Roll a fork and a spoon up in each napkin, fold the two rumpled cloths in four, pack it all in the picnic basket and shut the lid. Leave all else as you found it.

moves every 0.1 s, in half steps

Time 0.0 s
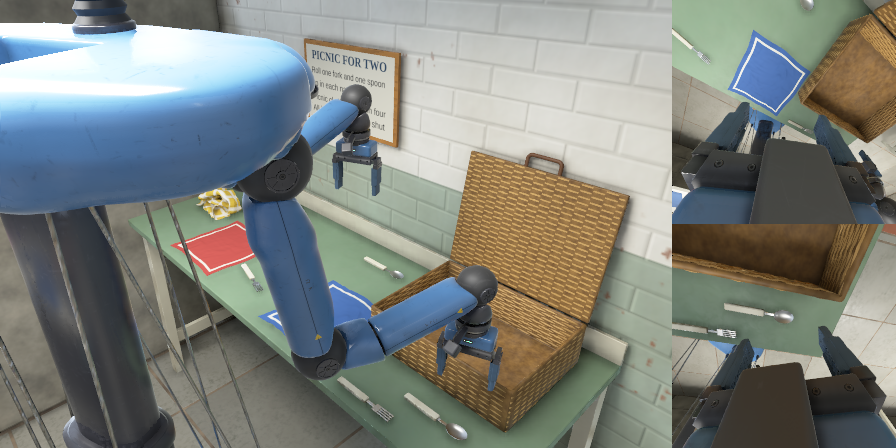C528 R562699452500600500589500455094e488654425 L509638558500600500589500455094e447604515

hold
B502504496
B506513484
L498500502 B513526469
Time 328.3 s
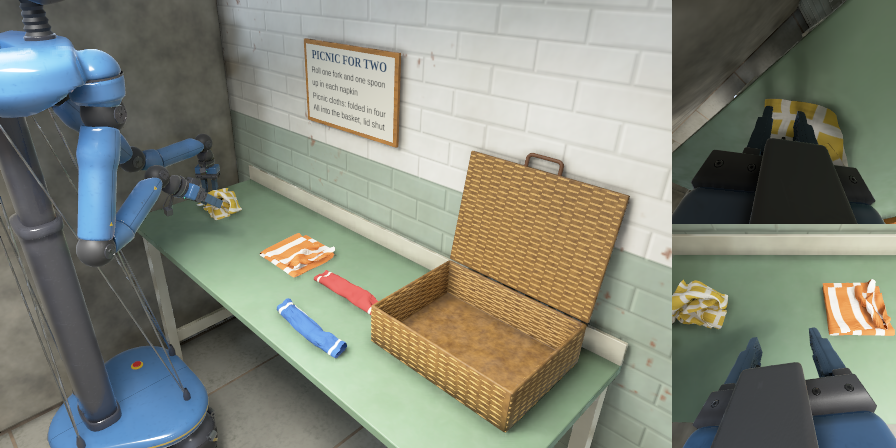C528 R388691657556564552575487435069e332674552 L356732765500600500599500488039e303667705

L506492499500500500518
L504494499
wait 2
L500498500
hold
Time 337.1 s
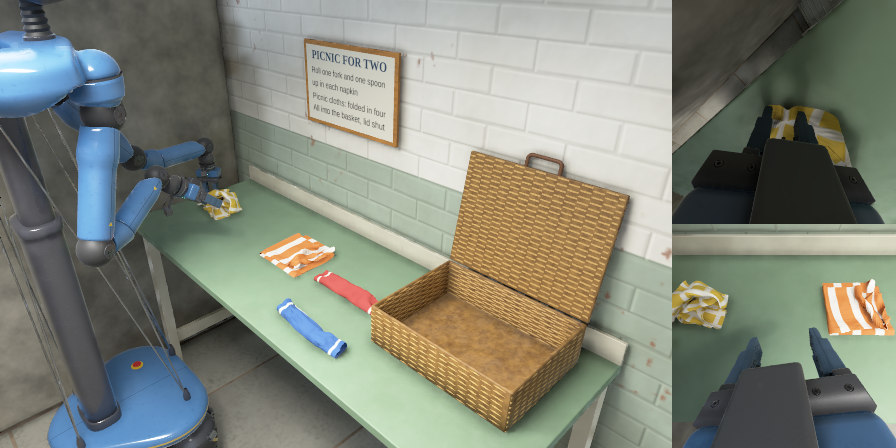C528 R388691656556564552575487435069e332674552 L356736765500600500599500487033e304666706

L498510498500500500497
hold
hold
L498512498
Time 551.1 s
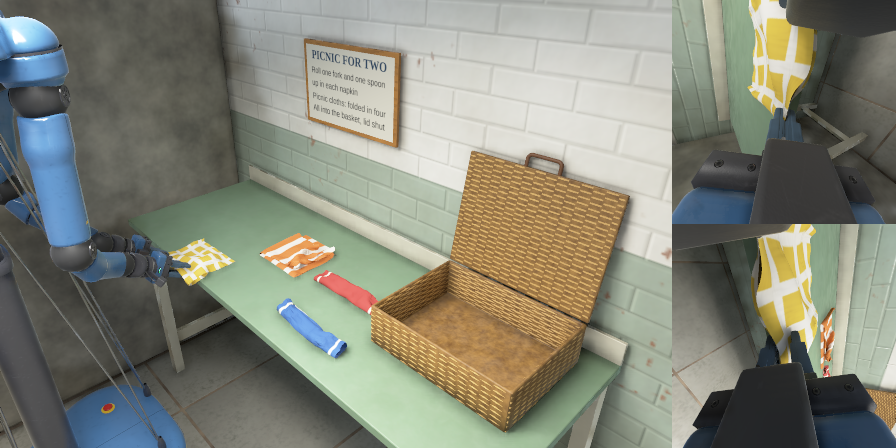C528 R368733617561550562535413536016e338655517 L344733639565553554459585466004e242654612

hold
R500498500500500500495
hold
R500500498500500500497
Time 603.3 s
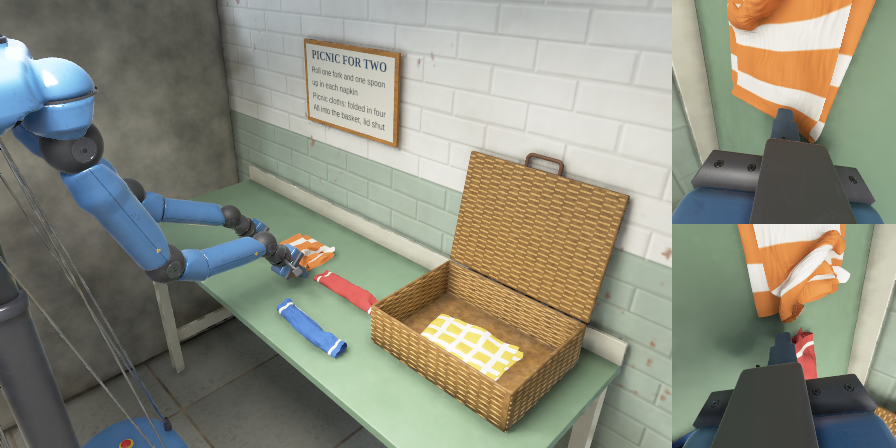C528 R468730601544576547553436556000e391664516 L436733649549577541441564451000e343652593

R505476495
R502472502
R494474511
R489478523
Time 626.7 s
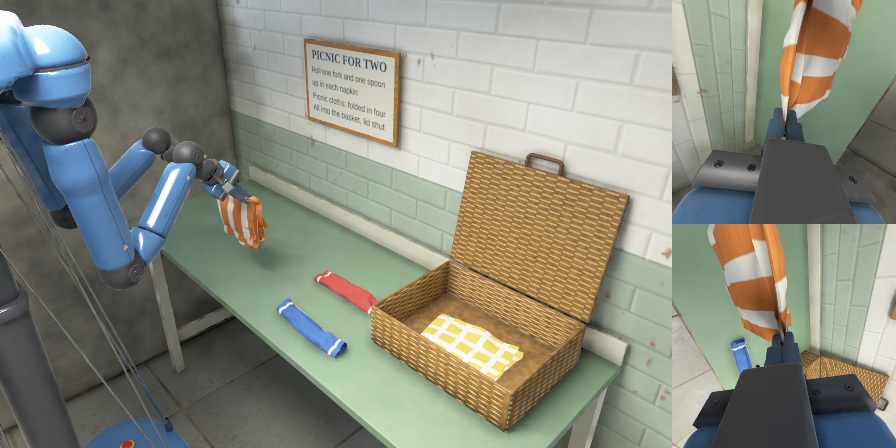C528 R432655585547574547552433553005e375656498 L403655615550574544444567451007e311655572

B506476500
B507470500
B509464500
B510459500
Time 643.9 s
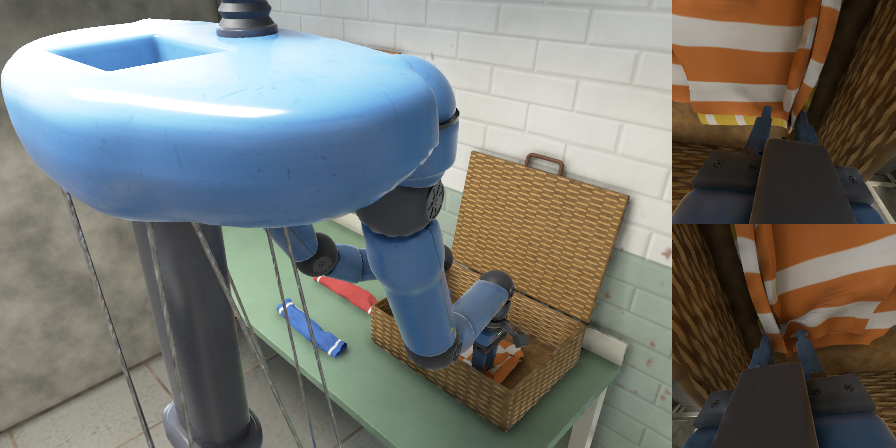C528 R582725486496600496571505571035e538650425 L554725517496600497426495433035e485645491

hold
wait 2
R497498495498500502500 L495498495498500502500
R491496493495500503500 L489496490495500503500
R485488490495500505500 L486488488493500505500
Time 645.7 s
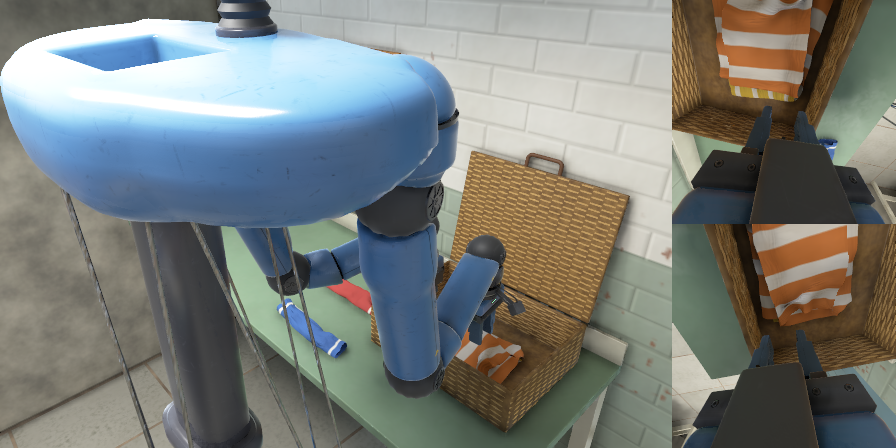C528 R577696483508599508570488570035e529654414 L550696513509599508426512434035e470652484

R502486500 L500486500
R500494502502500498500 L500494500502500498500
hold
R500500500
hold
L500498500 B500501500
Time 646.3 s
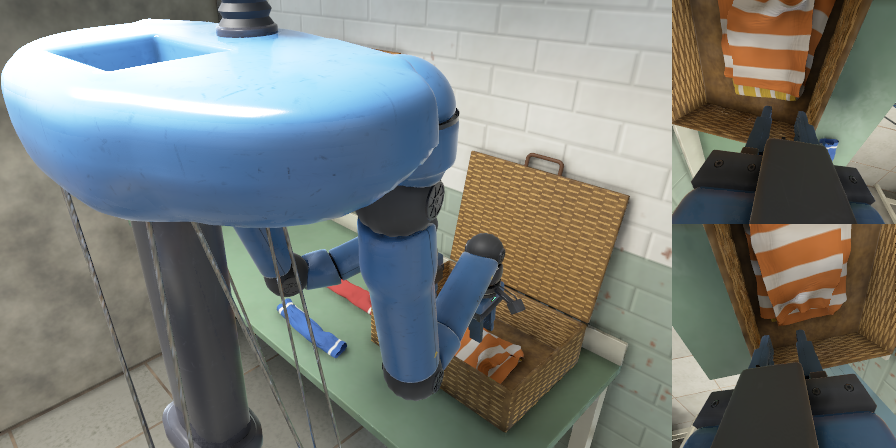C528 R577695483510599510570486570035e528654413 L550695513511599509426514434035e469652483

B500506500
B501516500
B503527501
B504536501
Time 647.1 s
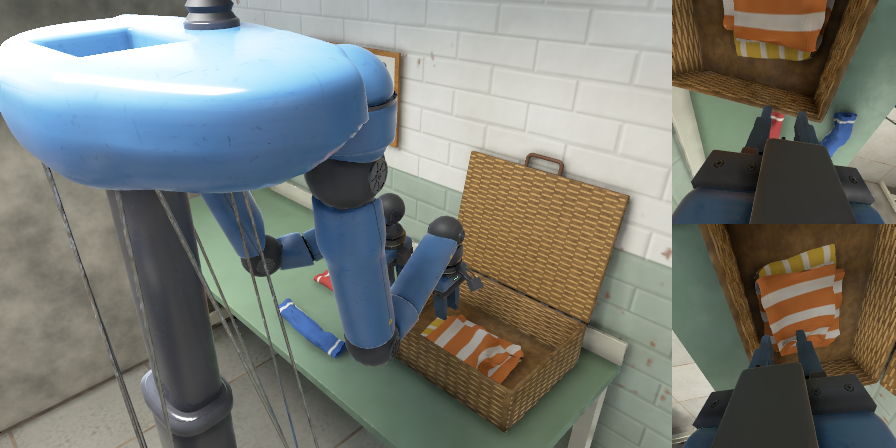C528 R559695506510599510570486570035e510654435 L532695536510599509427514433035e451652506

B505558501
B505556501
B505553501
B505547501
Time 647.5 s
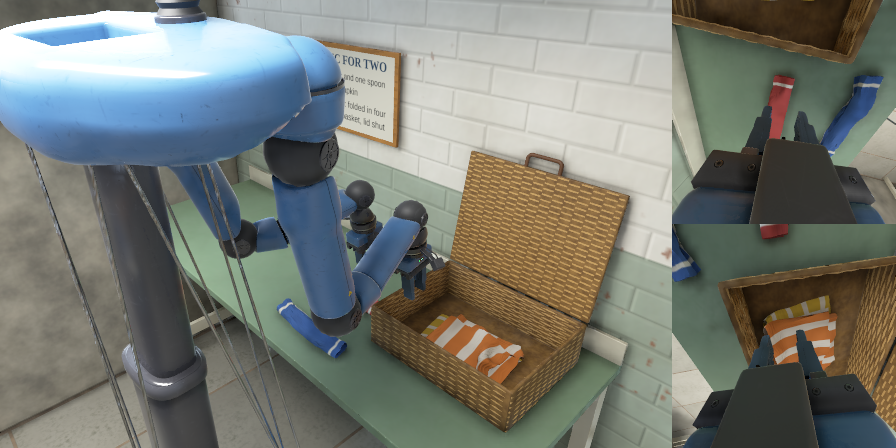C528 R543695526510599510570486570035e494654455 L515695556511599509427514433035e435652526

L502500498 B504540501
B503531501
B502521501
B501510500
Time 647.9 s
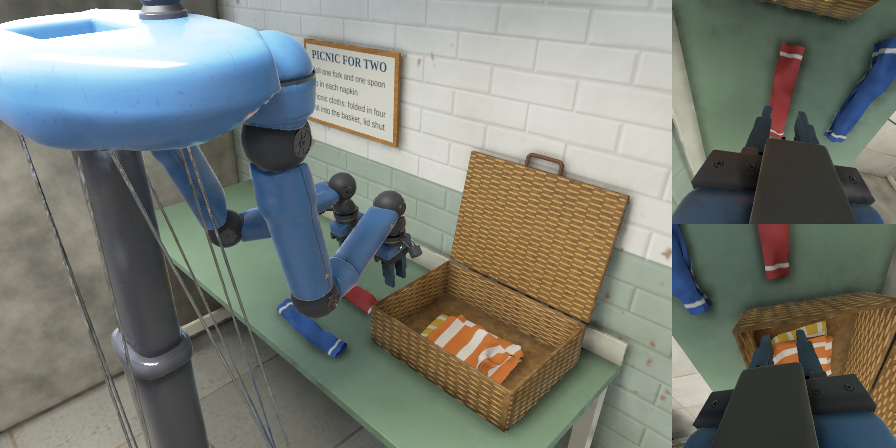C528 R533695539510599510569486571035e485654467 L505695569511599509427514433035e426652537

hold
hold
hold
hold
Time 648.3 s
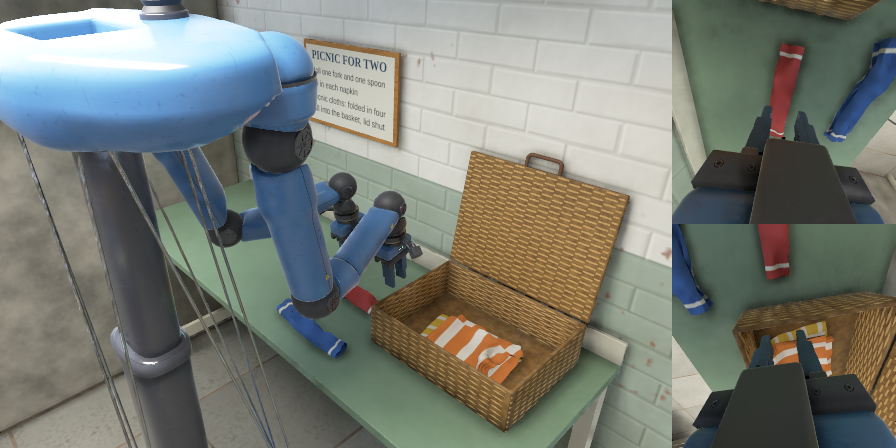C528 R534695538509599510569486571035e485654467 L506695568510599510427514433035e425652538

hold
B500500500
hold
hold
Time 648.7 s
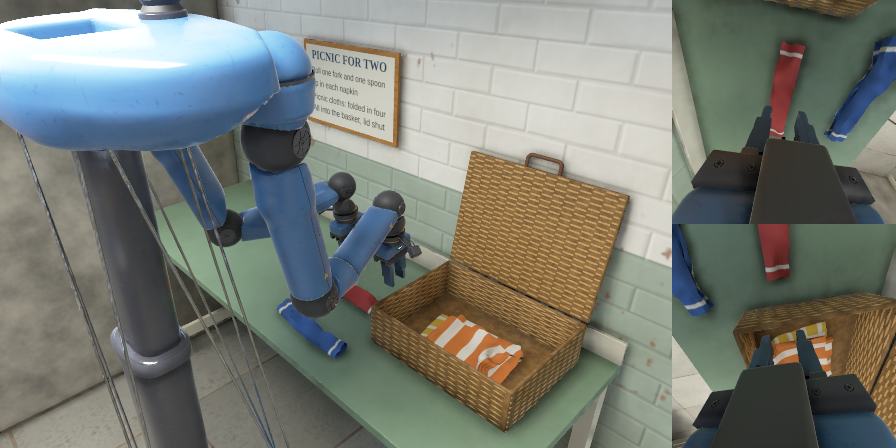C528 R533695538510599510569486571035e485654467 L506695568511599509427514433035e425652537

hold
hold
hold
R493500509500500500504 L495500507500500500505
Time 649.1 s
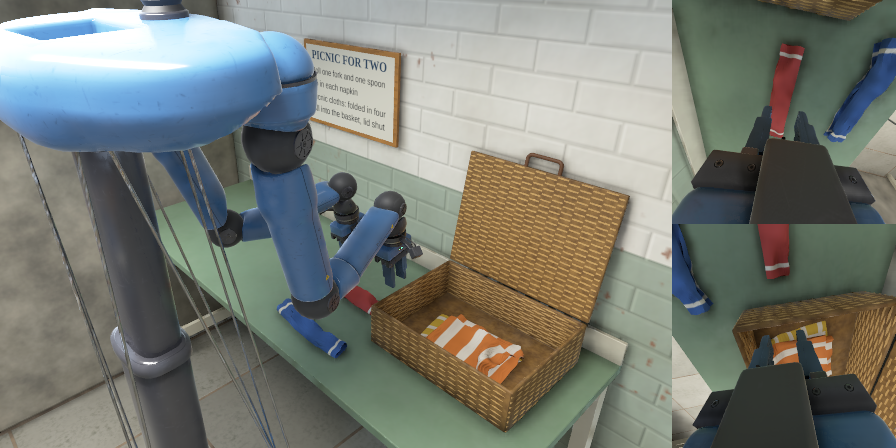C528 R534695538510599510569486571035e485654467 L506695568510599510427514433035e426652537

R487502518498500502516 L490502515498500502517
R479502533 L484504524498498502500
R469504546497502504533 L479504533498498502533
R461508557495502503500 L474506543497498504500
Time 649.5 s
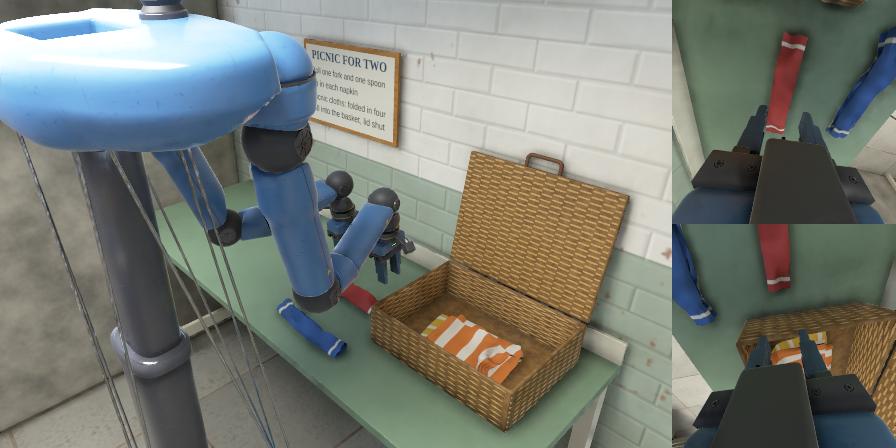C528 R529696545508599508570488570049e486653472 L503696573509599508428512432055e424652539

R456510564495502503530 L471510548495498505524
R456518564495502505500 L471520548495498505500
R461528559495502505504 L474530543495500505503
R466544552497504506500 L480544538495502505500
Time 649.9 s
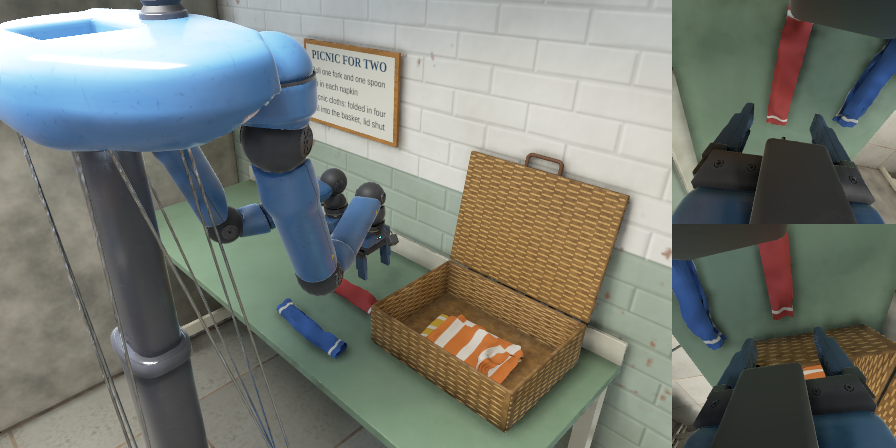C528 R520700559505600504572494570082e487650483 L496700583505600504428507431082e424652542

R472556542497504506500 L485556532495502505500
R479562533497502506500 L490562525497502506500
R486564528497502506500 L495562519497502506500
R489560519497502504500 L496558514
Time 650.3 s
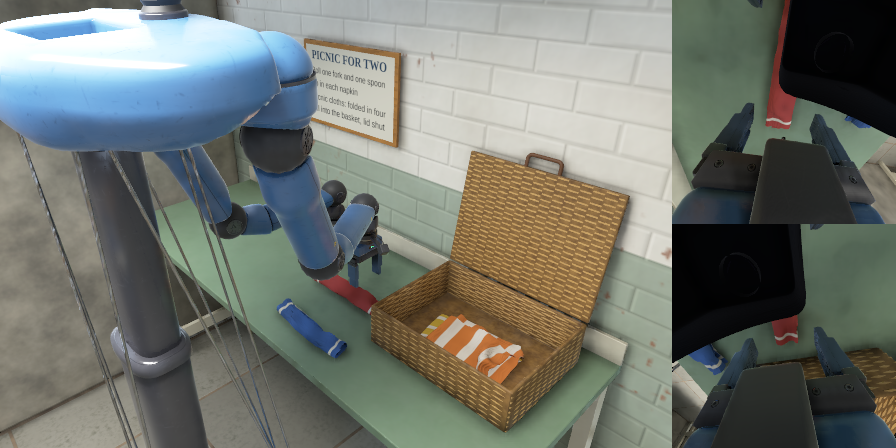C528 R515714567501600501573499568082e488646491 L494714589501600501426501432082e426651546

R492552511 L497554510
R495546505500500500500 L497546506500500500500
R498542502 L498542500
R500540500 L500542498
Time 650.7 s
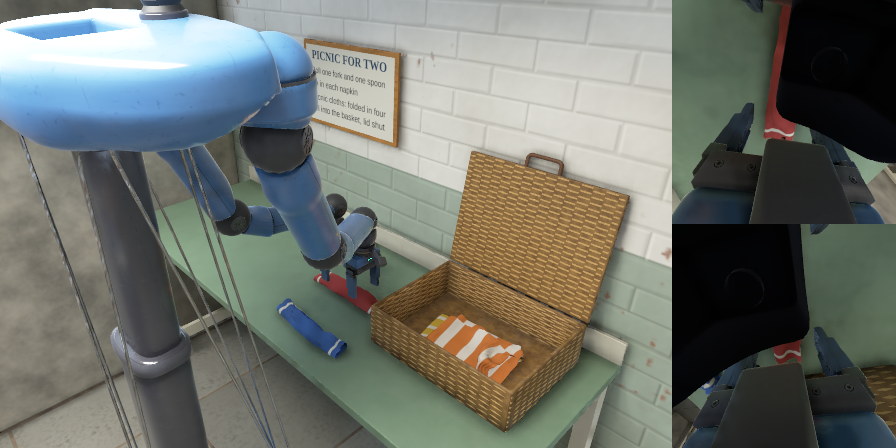C528 R514725569500600500574500568082e489643496 L493725591500600500426500432082e428650548

R500540498 L500540498
R500534500 L500534500
R500530500 L500530500
R500522500 L500520500
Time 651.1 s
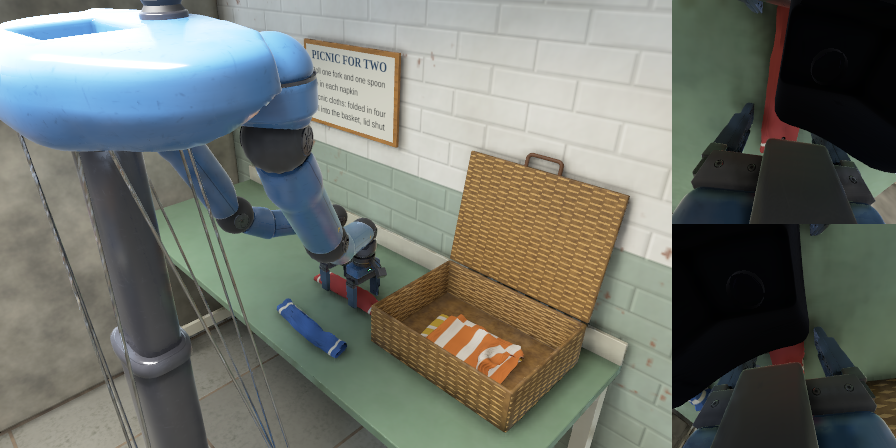C528 R514733568500600500574500568082e490641500 L494733591500600500426500432082e430649549

R500512500 L500512500
hold
hold
hold
hold
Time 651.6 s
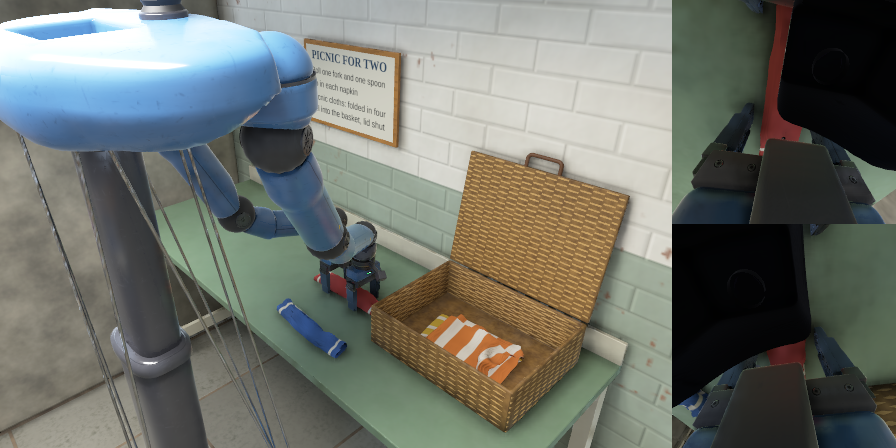C528 R514735568500600500574500568082e491640501 L494735591500600500426500432082e431648549

hold
hold
L500500498
hold
hold
L500500500
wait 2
R500500500500500500497 L500498500500500500497
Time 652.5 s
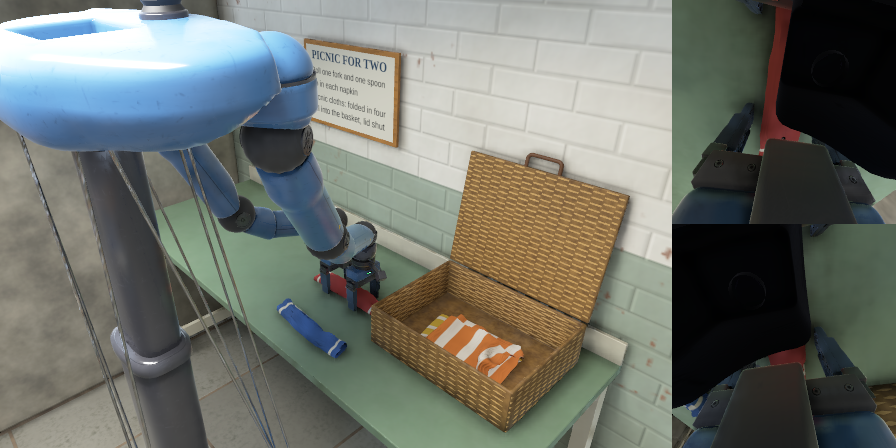C528 R514735568500600500574500568082e491640501 L494735591500600500426500432082e431648549

L500498500500500500496
hold
R500498500500500500497
L500500500
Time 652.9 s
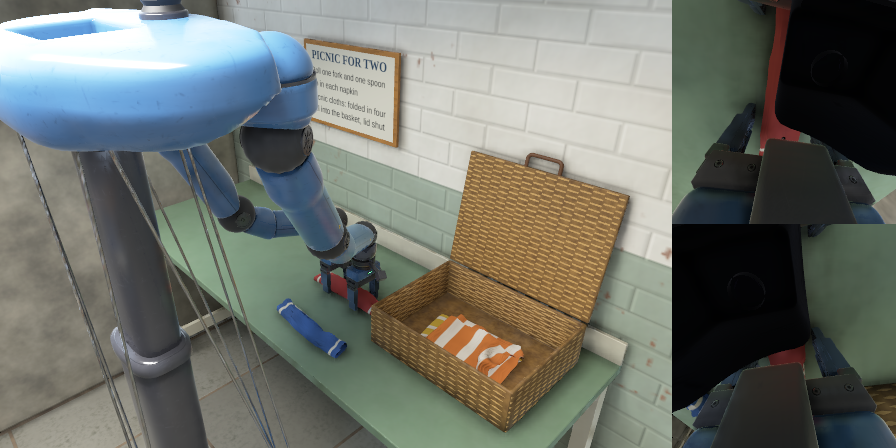C528 R514735569500600500574500568076e491640501 L494735591500600500426500432078e431648549

R500500500500500500497 L500500500500500500497
hold
R500500500500500500497 L500500500500500500497
hold
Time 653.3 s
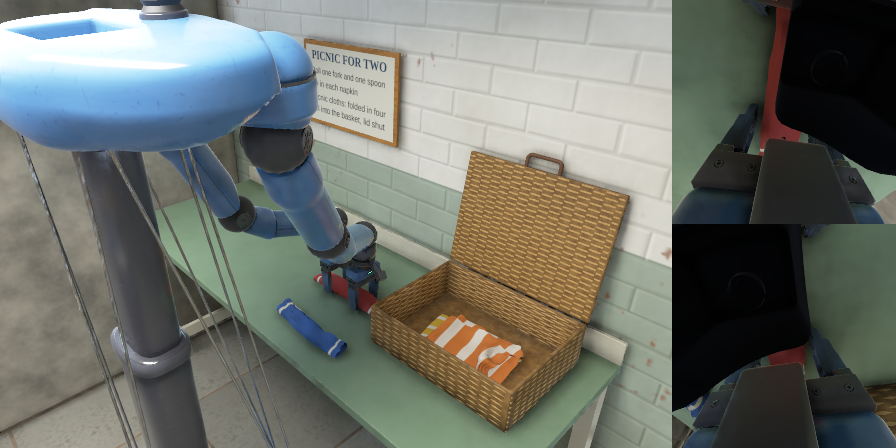C528 R514735569500600500574500568070e491640501 L494735591500600500426500432072e431648550

L500498500500500500497
R500498500500500500497
L500500498500500500497
R500500498500500500497
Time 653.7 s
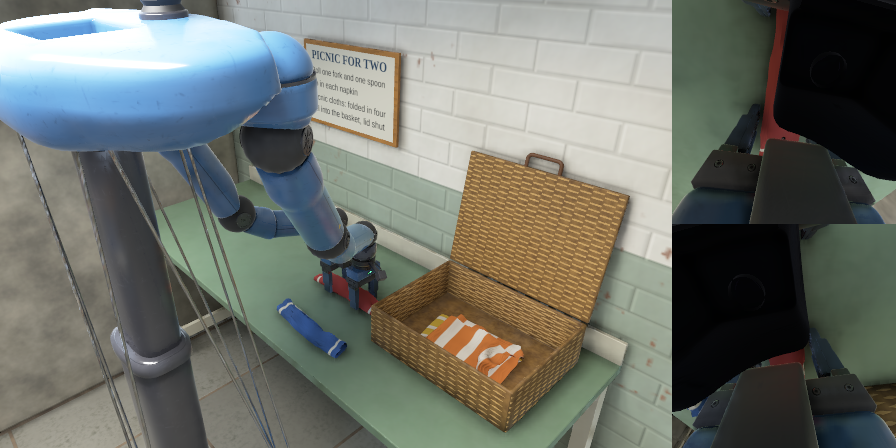C528 R514735569500600500574500568064e491640501 L494735590500600500426500432066e431648550

L500500500500500500497
R500500500500500500497
L500498500500500500497
R498498500500500500497
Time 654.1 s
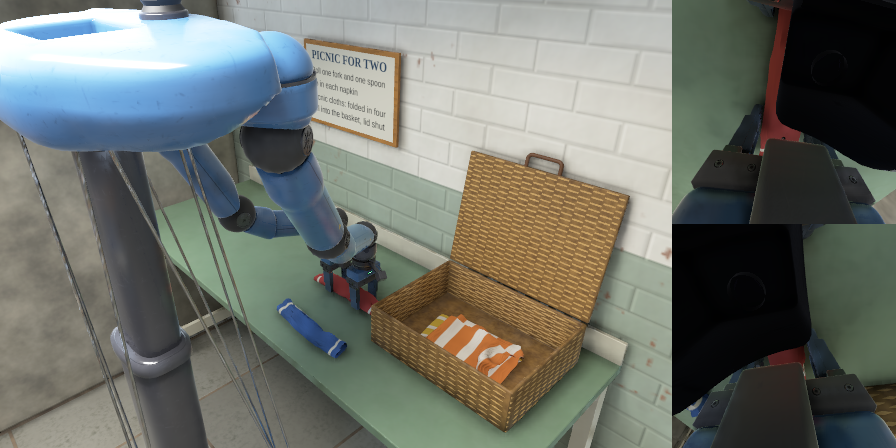C528 R514735569500600500574500568058e491640501 L494735591500600500426500432060e431648550

L498500500500500500497
R500500500500500500497
hold
L500500500500500500497
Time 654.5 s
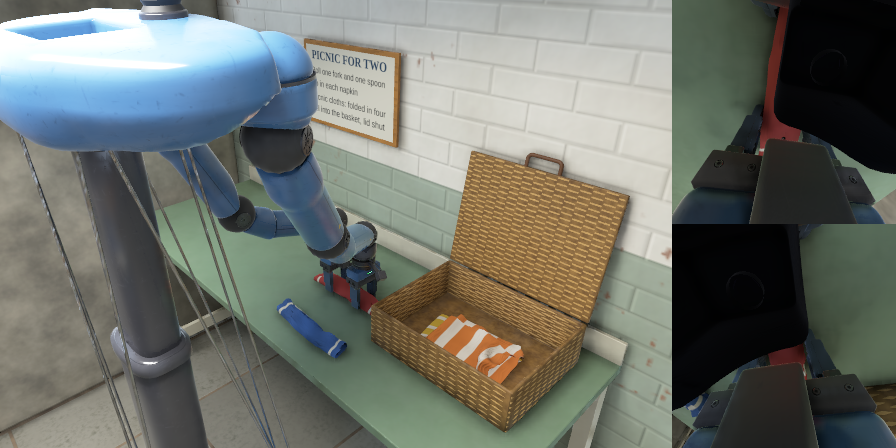C528 R514735569500600500574500568055e491640501 L494735591500600500426500432057e431648549

hold
hold
R500498500500500500497 L500498500500500500497
hold
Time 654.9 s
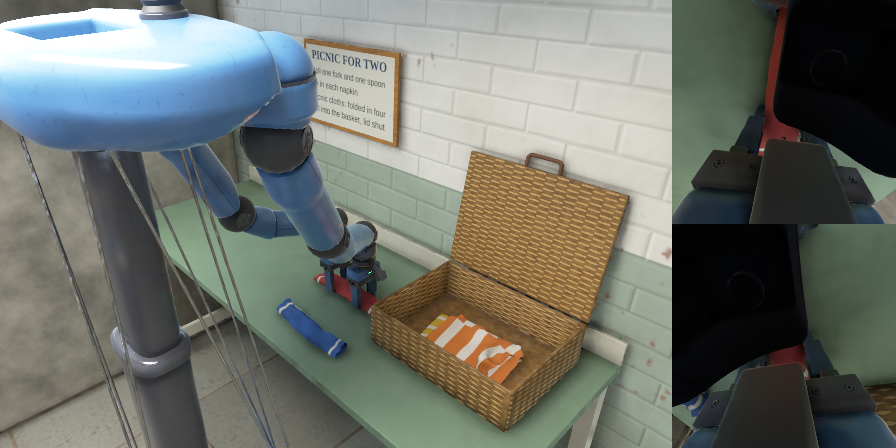C528 R514735569500600500574500568052e491640501 L494735591500600500426500432051e431648550

R498500498500500500497 L500500500500500500497
hold
R500500500500500500497 L500498498500500500497
hold
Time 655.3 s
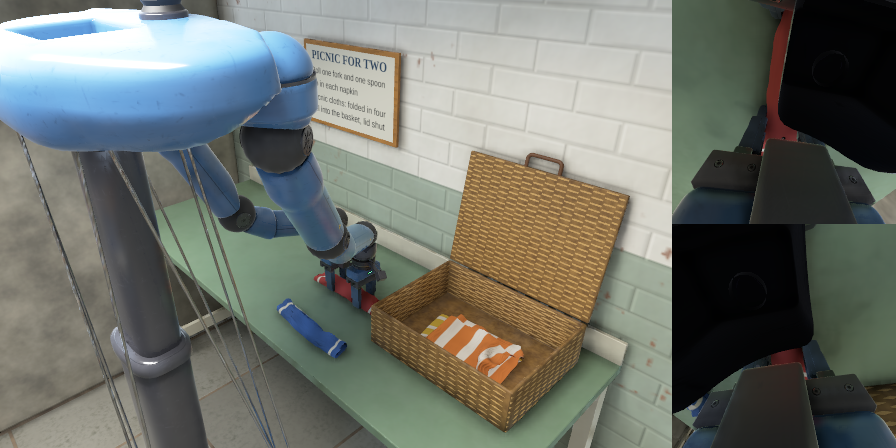C528 R514735569500600500574500568046e491640501 L494735590500600500426500432045e431648550

R500500500500500500497 L500500500500500500497
hold
R500498500500500500497 L500500500500500500497
hold
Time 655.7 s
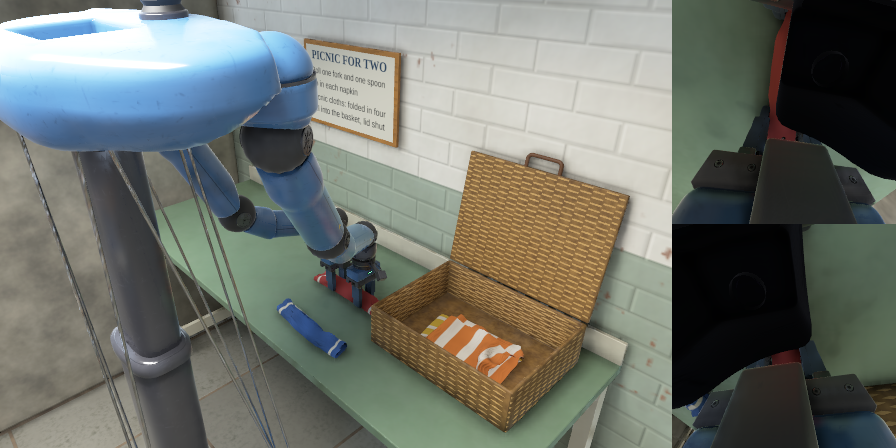C528 R514735569500600500574500568040e491640501 L494735591500600500426500432039e431648550

hold
R500500500500500500497 L500498500500500500497
hold
R500500500500500500497 L498500500500500500497
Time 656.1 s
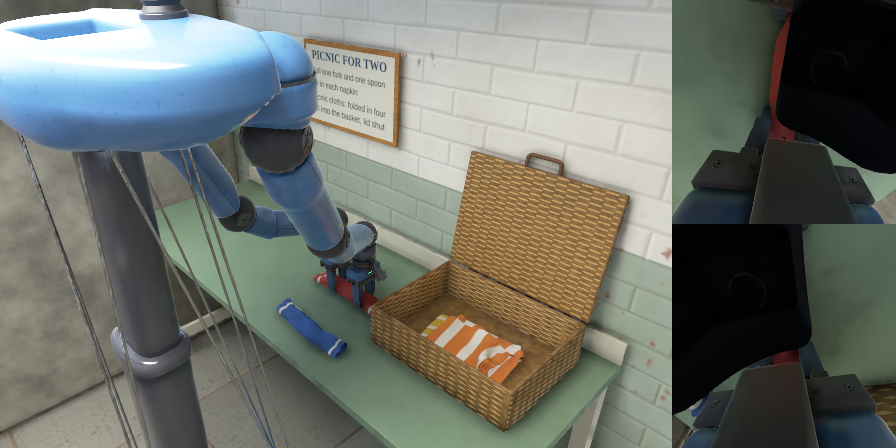C528 R514735569500600500574500568034e491640501 L494735591500600500426500432033e431648550

hold
R500498500500500500497 L500500500500500500497
hold
R498500500500500500497 L500498500500500500497
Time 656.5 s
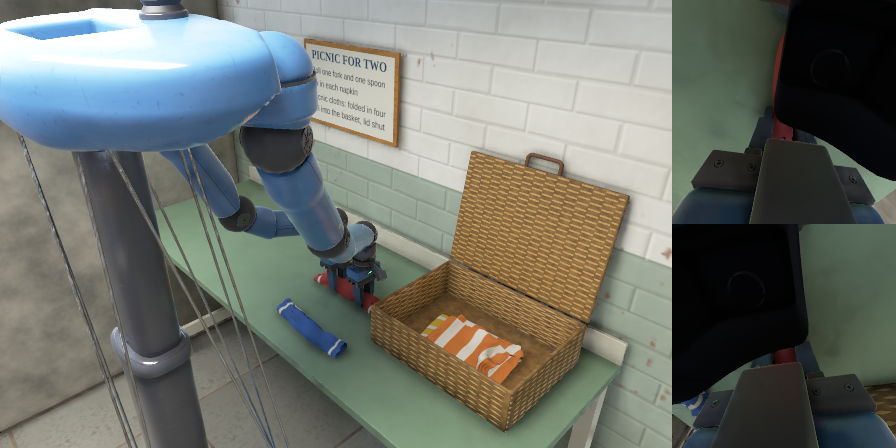C528 R514735569500600500574500568028e491640501 L494735591500600500426500432027e431648550

hold
R500500500500500500497
hold
hold
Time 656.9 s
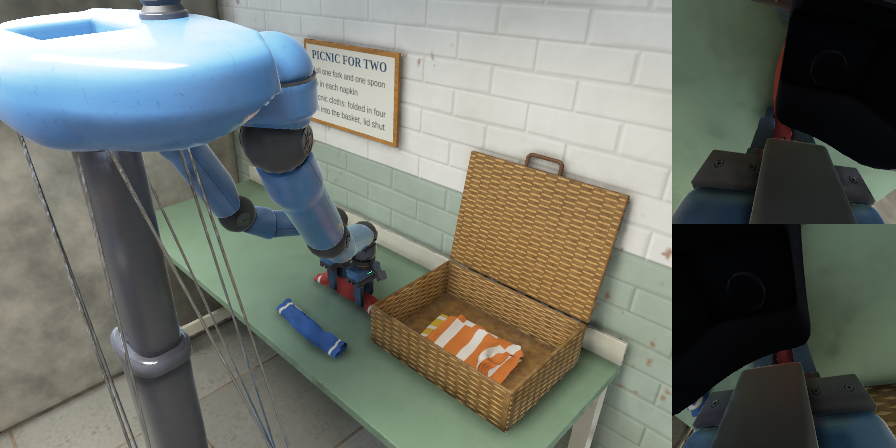C528 R514735569500600500574500568025e491640501 L494735591500600500426500432027e431648550

R500498500500500500497 L500500498500500500497
L500500498500500500508
R500500498500500500497 L500500500500500500497
hold
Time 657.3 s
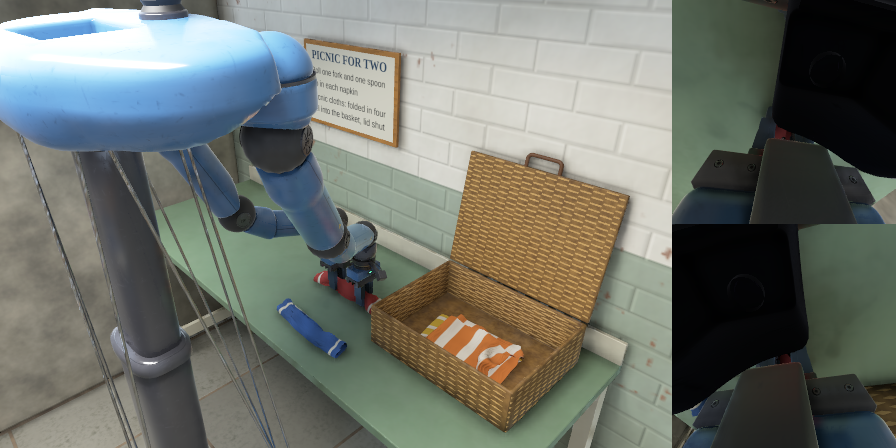C528 R514735569500600500574500568020e491640501 L494735590500600500426500432025e431648550

R500500500500500500497
L500500500500500500508
hold
L498500500500500500497
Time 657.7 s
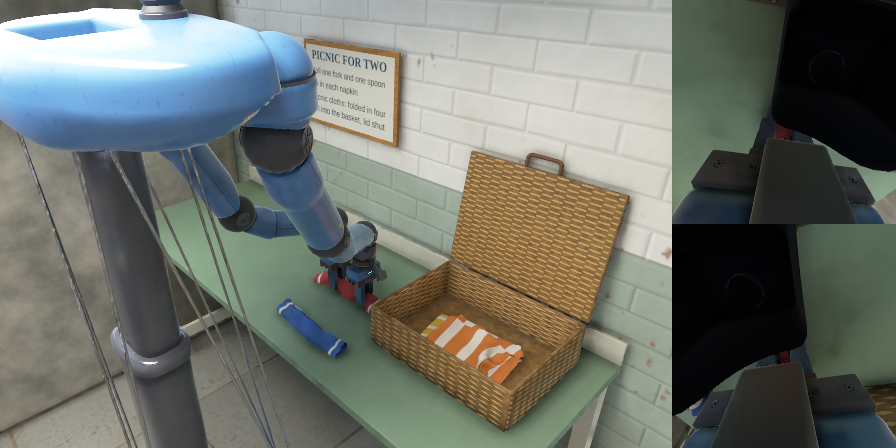C528 R514735569500600499574501568020e491640501 L494735591500600500426500433023e431648550

hold
hold
hold
hold
hold
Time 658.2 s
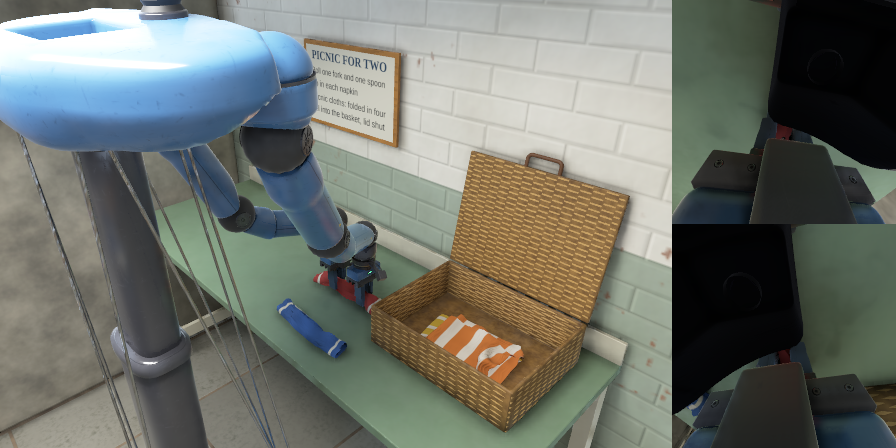C528 R514735569500600499574500568019e491640501 L494735591500600500426500432022e431648549

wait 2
R500496500 L500498500
R500490500 L500492500
R500484500 L500484500
R500476500 L500476500
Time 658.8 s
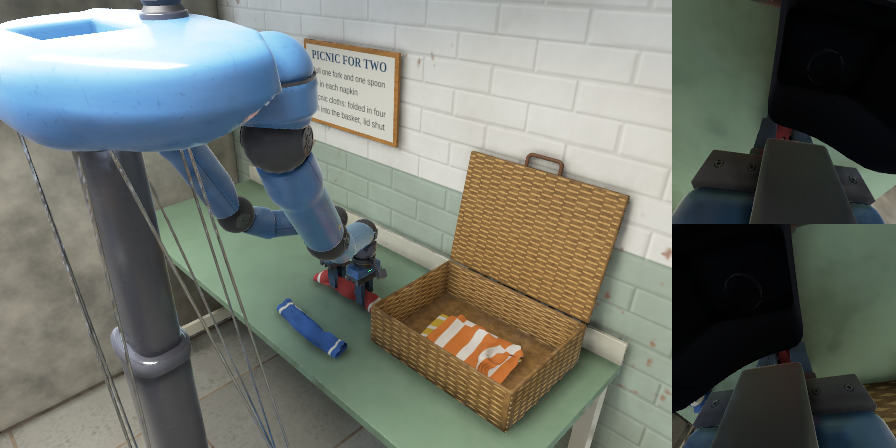C528 R514733569500600499574501568019e491641500 L494733591500600500426500432022e430649549

R498468498502500500500 L500468500
R498464498 L500464500
R500462498 L498462500
R500462498 L500464500
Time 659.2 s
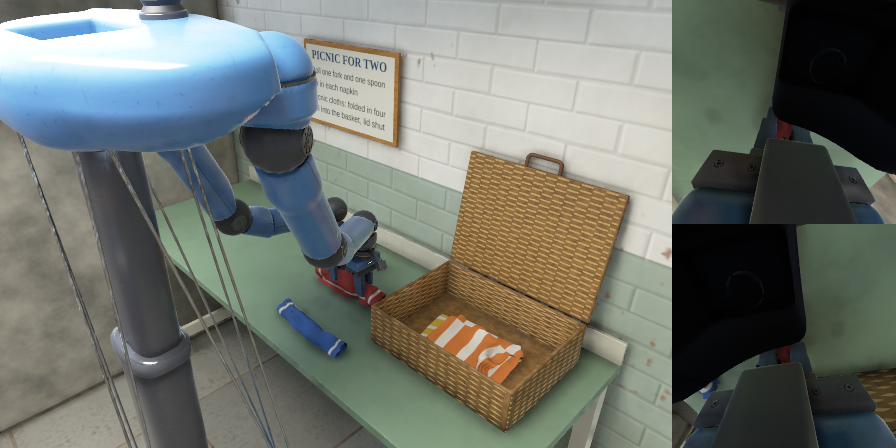C528 R514725568500600500574500567019e489643496 L494725590500600500426500433022e428650548

R500468498 L500468500
R500474500 L498474502
R500482500 L498482502
R500490500 L500490502
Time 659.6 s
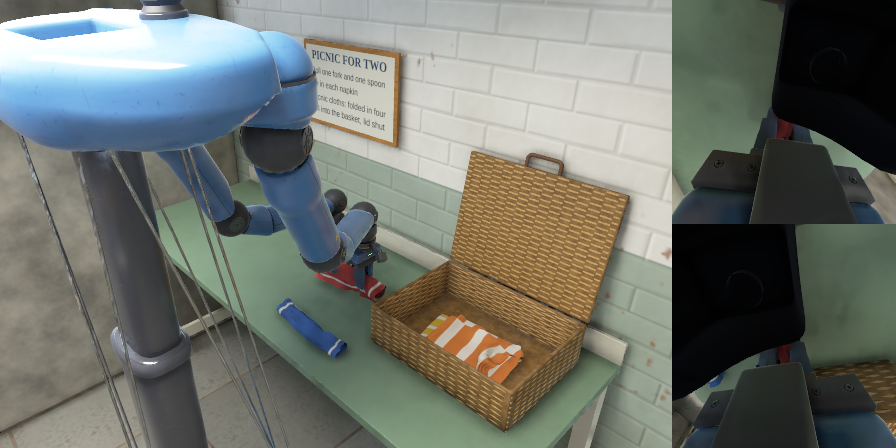C528 R514719568500600500574500567019e489645494 L494719591500600500426500433022e427650547

R500494498 L500496500
L500498500
hold
R500500500
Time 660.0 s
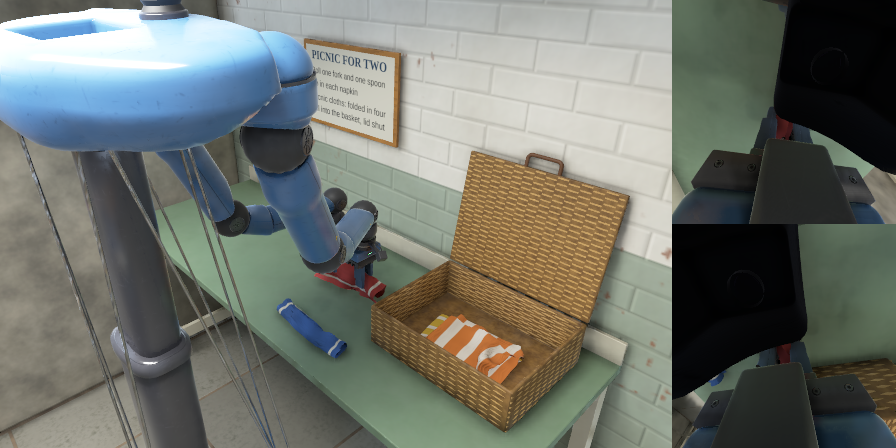C528 R514718568500600500574500567019e489645494 L494719590500600500426500433022e427650547

hold
hold
hold
hold
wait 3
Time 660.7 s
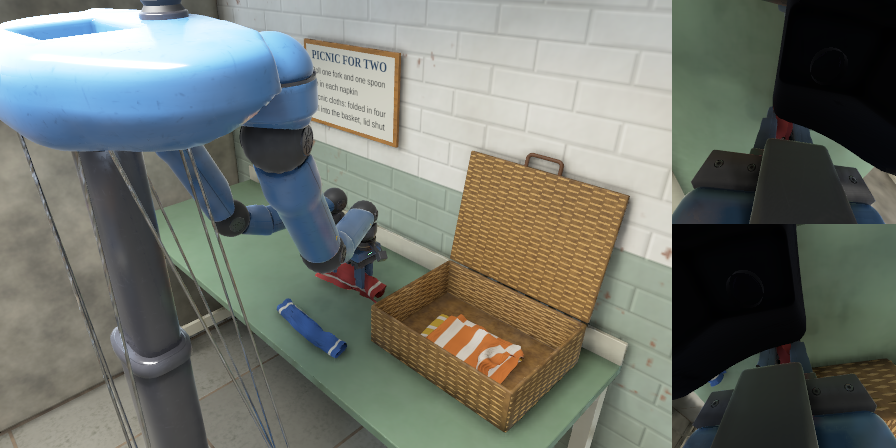C528 R514719568500600500574500567019e489645494 L494719590500600500426500433022e427650547

R500492498502500498500 L500492500
R502482498 L500482500
R503468496 L502468500502498498500
R505456497503500496500 L502456498
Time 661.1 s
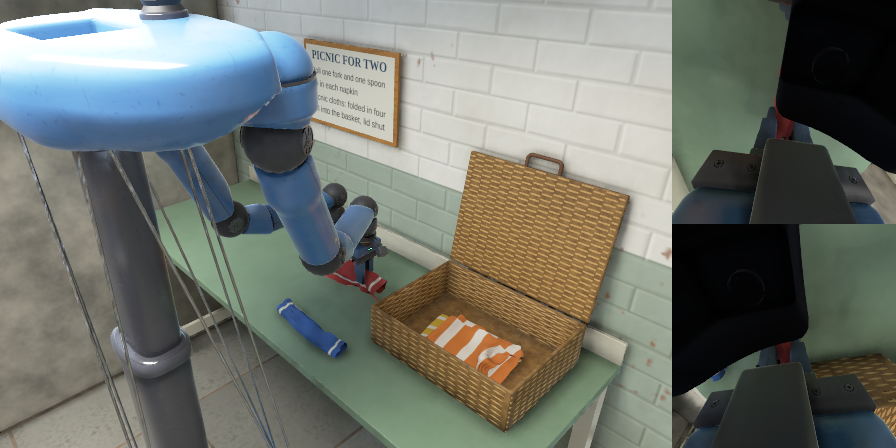C528 R514713568501600501574499567019e488645493 L494714590501600501426501432022e427650547

R505446497 L504444499502500498500
R507438497503498496500 L504436499505500497500
R509436495503498494500 L507434497
R511438494503500494500 L509436495502498498500
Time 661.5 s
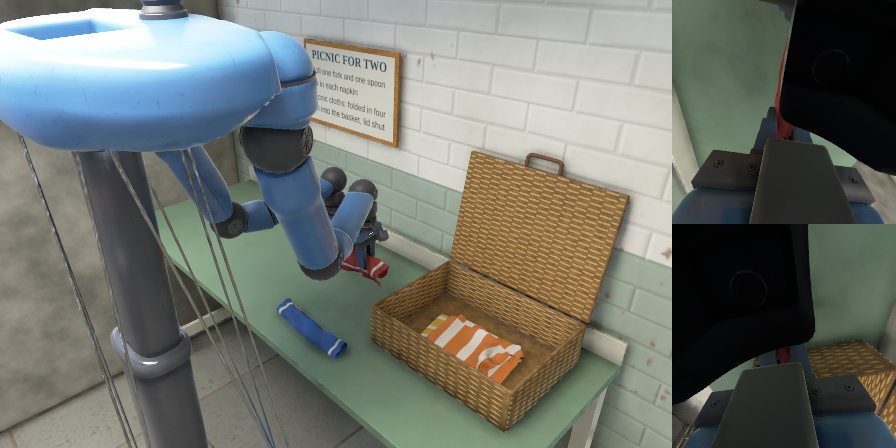C528 R515702568504600503573495568019e487647490 L495702590503600503426504432022e426651546

R518440490503500496500 L515440492505498497500
R524444485505500497500 L524444489505500497500
R533454481505500495500 L533454483505500497500
R542466476503500494500 L542466478505500497500
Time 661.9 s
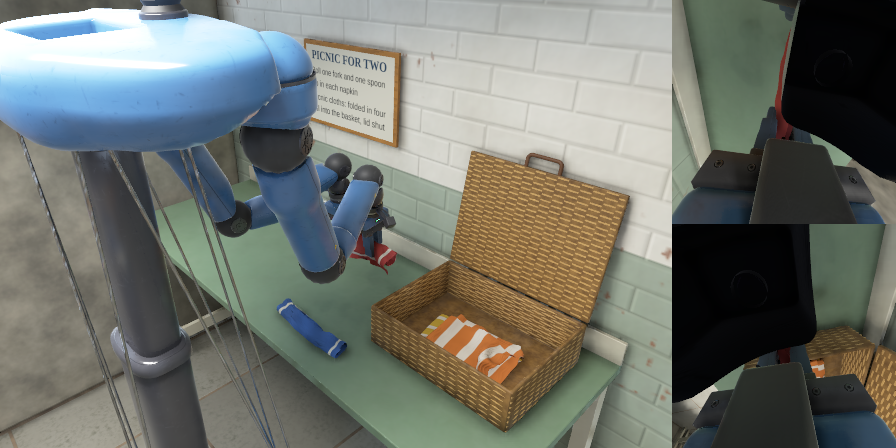C528 R522689564507600507573490567019e488648488 L502689586506600507427509433022e429650546

R550480473503500496500 L548480475503500496500
R555488472505500497500 L554488474503498496500
R552494473503500496500 L552494475503498496500
R546496476503500496500 L546496478503500496500
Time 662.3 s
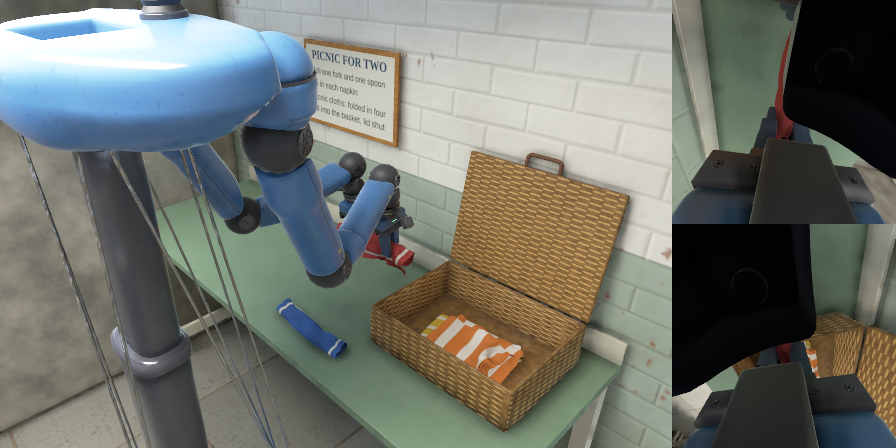C528 R533686559509599509573487567019e491648485 L513686581509599508427512433022e436647545

R531498484503500496500 L530496486
R518498490 L517498492502500498500
R509498493 L508498497
hold
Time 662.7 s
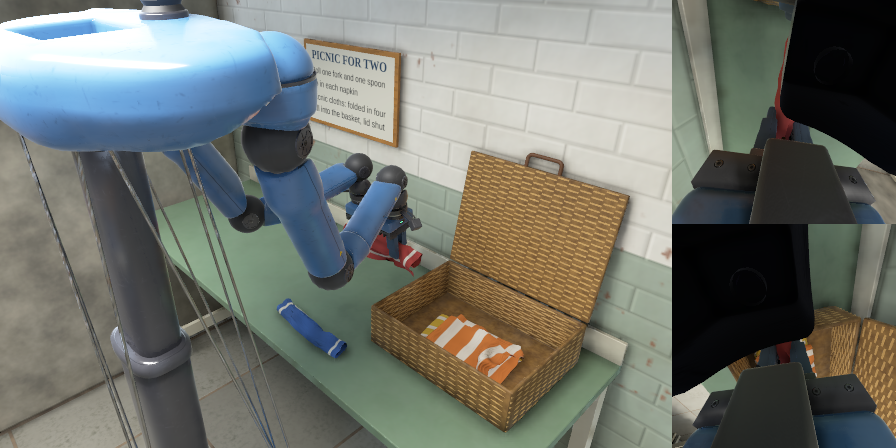C528 R537686557510599510573486567019e493649484 L517686579510599510427514433022e439646544

L500500502500498500500
hold
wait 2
R498500500 L498500502
B500498500
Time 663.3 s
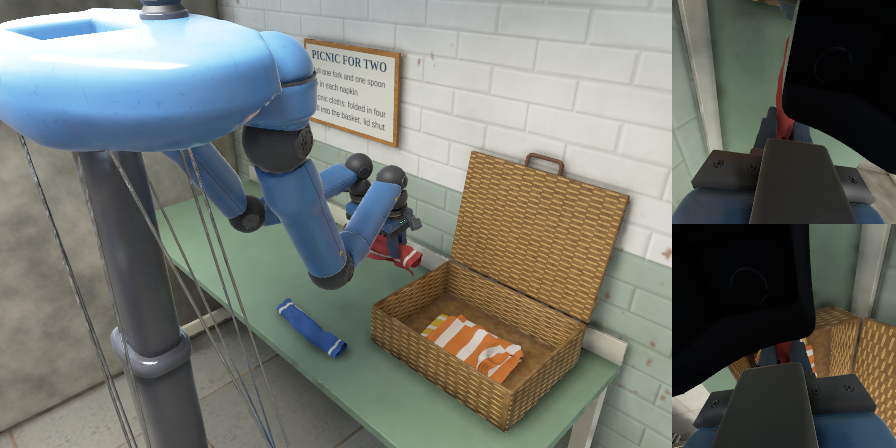C528 R537686557510599510573486567019e493649484 L517686579510599509427514433022e439646545

B500497500
R500500498 L500500500 B500496500
B501495500
B501494500
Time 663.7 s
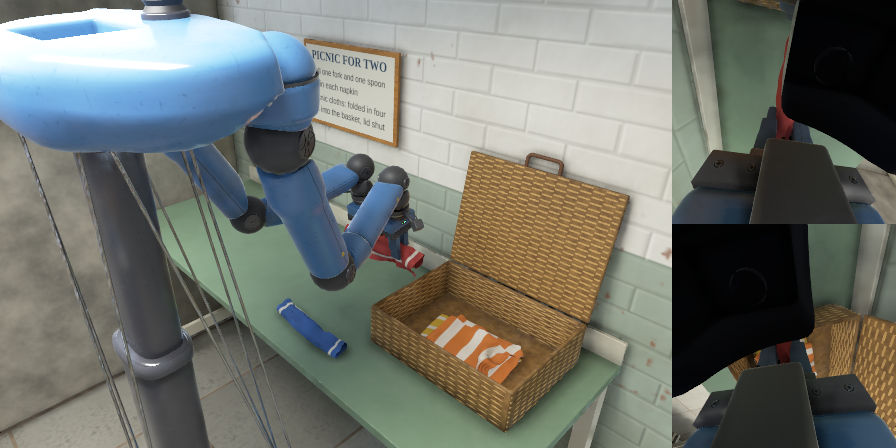C528 R538686555511599510573486567019e494649483 L518686578510599509427514433022e440646543

B501493500
B500492500
B501491500
B501491499
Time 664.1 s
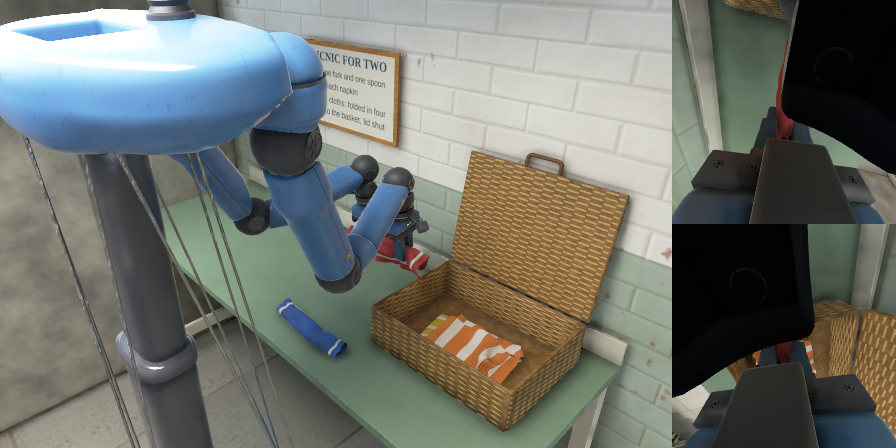C528 R541686553511599510573486567019e497649480 L521686575510599509427514433022e443646541

B501491499
B501490500
B501490500
B501490500
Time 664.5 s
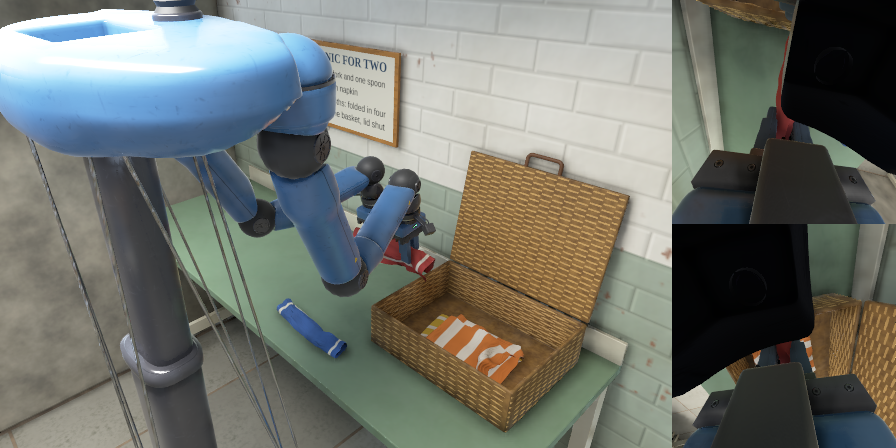C528 R545686550511599510573486567019e500649477 L525686572510599509427514433022e446646538

B501490500
B501490500
B500490499
B500490499
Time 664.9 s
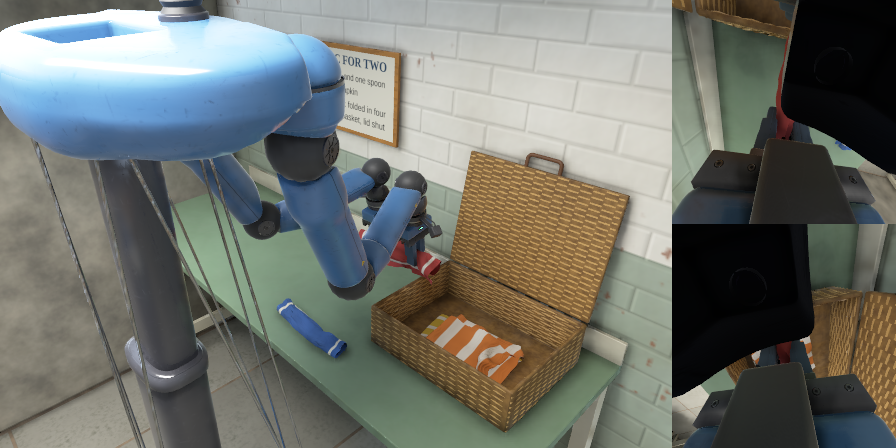C528 R548686547511599510573486567019e503649474 L528686569510599509427514433022e449646535

B501491500
B501492500
B501493500
B501493500
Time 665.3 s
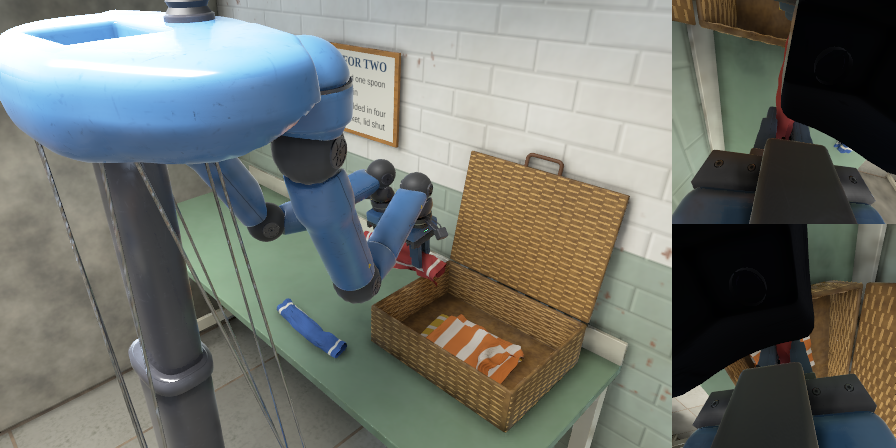C528 R551686545511599510573486567019e506649472 L531686567510599509427514433022e452646533

B501494500
B500495500
B500496500
hold
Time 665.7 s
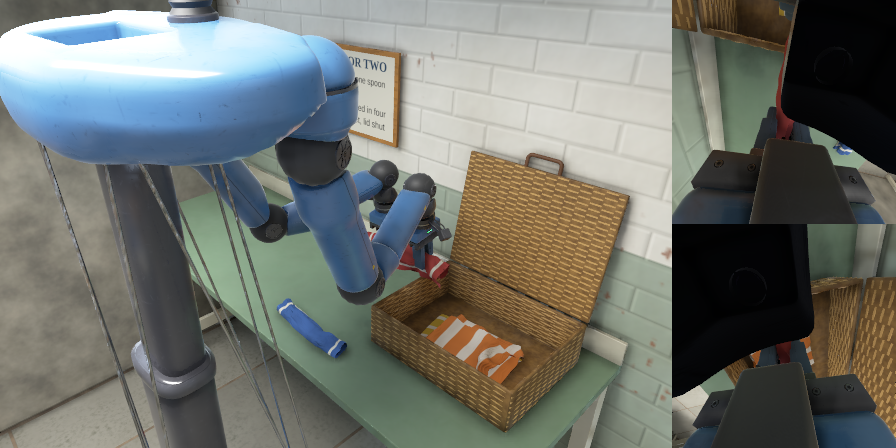C528 R553686543511599510573486567019e508649470 L533686565510599509427514433022e454646531

B500499500
hold
B500499500
B500498500
